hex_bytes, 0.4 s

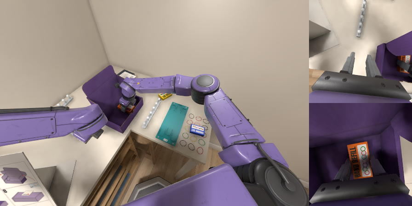R -179 568 445, -28 95 14, 44 0 90, 54. L -277 453 212, -45 87 21, 43 0 91, 35. Base. Head -18 50. Camera 594, 0 77 64, 100 0 0

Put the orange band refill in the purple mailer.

7FB7F580480080080044B800800800800800800A17800800800800800
